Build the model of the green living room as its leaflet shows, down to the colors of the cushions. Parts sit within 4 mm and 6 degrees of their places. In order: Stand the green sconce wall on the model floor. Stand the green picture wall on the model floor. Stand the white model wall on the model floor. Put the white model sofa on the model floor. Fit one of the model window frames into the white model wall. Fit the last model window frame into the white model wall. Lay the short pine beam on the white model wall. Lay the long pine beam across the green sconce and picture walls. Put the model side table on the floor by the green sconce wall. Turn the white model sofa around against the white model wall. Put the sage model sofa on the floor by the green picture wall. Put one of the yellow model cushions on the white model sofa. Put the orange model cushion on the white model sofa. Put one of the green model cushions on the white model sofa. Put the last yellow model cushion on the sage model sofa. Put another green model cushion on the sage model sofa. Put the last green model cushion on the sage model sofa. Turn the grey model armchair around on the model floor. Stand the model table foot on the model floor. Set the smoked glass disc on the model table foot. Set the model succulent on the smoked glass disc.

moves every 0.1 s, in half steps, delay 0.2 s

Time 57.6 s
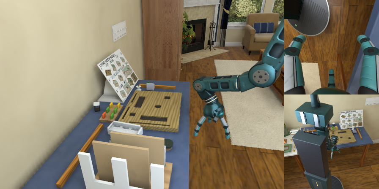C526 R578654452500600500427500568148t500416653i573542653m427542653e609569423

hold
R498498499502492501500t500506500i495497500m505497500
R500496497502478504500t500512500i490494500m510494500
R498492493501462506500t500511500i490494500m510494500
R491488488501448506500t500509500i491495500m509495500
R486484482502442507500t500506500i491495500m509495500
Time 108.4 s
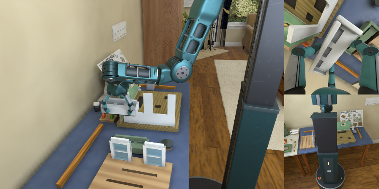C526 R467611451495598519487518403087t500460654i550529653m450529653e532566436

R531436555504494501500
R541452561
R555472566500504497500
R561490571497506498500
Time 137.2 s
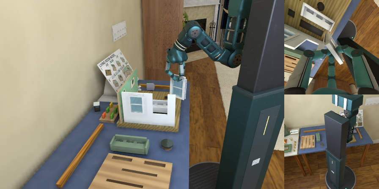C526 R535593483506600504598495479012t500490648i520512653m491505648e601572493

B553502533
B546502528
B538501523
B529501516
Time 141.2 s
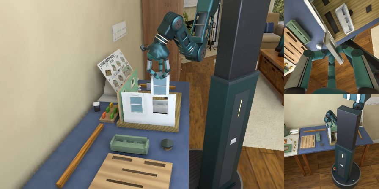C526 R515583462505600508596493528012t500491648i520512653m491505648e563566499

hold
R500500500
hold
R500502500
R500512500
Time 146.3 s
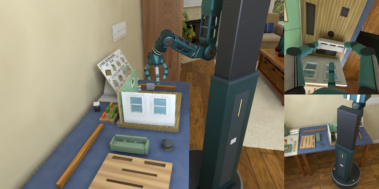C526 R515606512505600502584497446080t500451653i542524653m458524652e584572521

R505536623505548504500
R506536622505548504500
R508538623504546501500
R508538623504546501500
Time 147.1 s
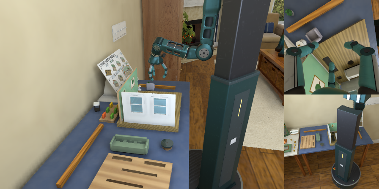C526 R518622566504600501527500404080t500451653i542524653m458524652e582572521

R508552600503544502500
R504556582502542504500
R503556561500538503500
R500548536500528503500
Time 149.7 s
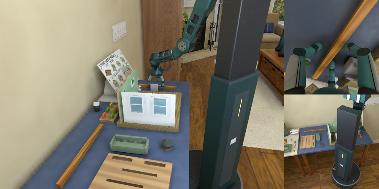C526 R520654596500600500473500404061t500460655i533519653m466520652e560566541

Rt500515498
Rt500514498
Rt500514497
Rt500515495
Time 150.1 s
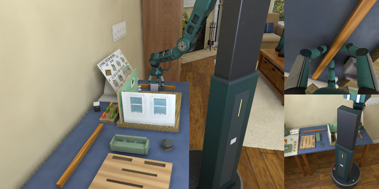C526 R520654596500600500473500404043t500481654i530517653m469518652e560566541

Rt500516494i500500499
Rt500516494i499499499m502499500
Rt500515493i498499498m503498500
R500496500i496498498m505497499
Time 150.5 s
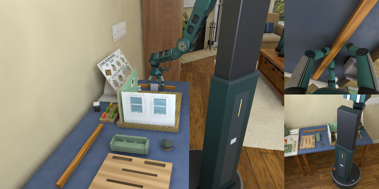C526 R520654596500600500473500404041t500486654i531518653m469518653e560566541

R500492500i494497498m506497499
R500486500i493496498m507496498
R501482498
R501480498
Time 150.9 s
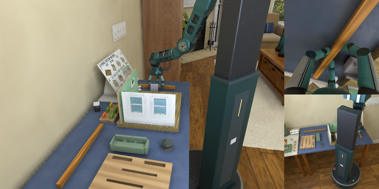C526 R520652596500600500473500404041t500487654i532518652m469518653e561566540

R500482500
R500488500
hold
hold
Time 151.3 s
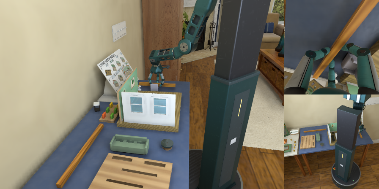C526 R520649596500600500473500404040t500487654i531518652m469518653e562567539

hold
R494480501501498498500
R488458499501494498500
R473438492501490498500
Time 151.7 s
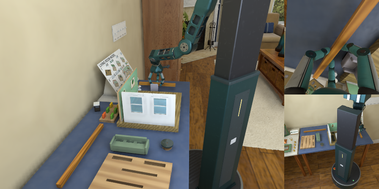C526 R520648596500600500473500404040t500487654i531518652m469518653e563567539

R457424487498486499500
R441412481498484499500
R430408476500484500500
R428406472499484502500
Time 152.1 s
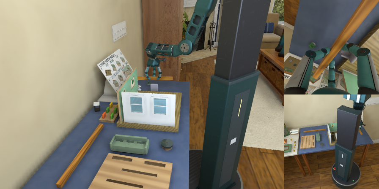C526 R513633594501600500481501402040t500487654i531518652m469518653e562567537

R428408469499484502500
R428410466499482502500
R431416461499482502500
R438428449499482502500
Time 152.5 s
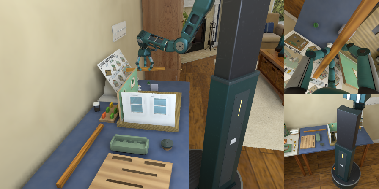C526 R497612587500600501494501400040t500487654i531518652m469518653e555565537

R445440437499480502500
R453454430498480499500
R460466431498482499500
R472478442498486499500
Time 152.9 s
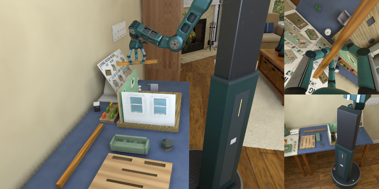C526 R484597575499600501509501400040t500487654i531518652m469518653e545561536

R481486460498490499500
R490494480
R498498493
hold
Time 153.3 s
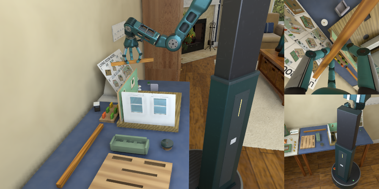C526 R478593563501600500518500402040t500487654i531518652m469518653e541559531

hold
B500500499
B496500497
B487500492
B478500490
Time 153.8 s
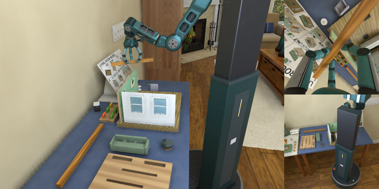C526 R478593563501600500518500402040t500487654i531518652m469518653e541559531

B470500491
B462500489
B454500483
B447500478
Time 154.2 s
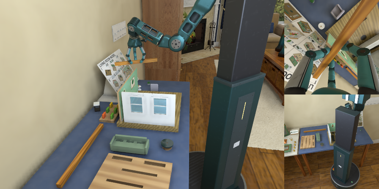C526 R486593563501600499512499401040t500487654i531518652m469518653e547559527

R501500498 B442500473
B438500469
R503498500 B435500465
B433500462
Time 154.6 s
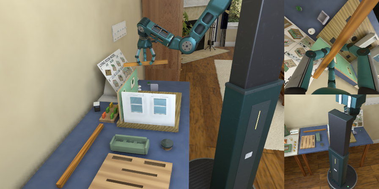C526 R505593550501600500502500400040t500487654i531518652m469518653e563559505

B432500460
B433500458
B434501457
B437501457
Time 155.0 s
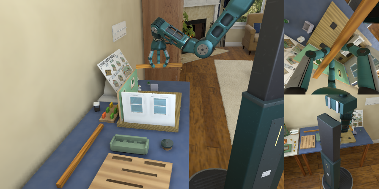C526 R522593535500600500492500400040t500487654i531518652m469518653e574559488

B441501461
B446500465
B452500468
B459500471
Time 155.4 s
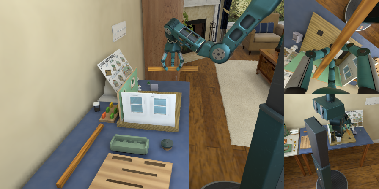C526 R540592519500600500480500402040t500487654i531518652m469518653e585559466

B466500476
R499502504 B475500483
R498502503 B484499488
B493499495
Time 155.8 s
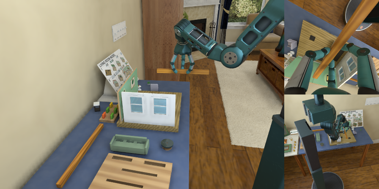C526 R551592505500600500471500404040t500487654i531518652m469518653e592559448

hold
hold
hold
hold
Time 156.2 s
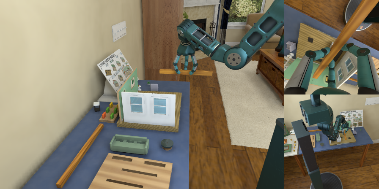C526 R553593504500600500470500405040t500487654i531518652m469518653e593559447

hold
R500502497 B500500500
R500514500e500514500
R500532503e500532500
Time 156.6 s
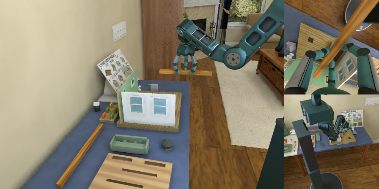C526 R553593504500600500470500405040t500487654i531518652m469518653e593559447

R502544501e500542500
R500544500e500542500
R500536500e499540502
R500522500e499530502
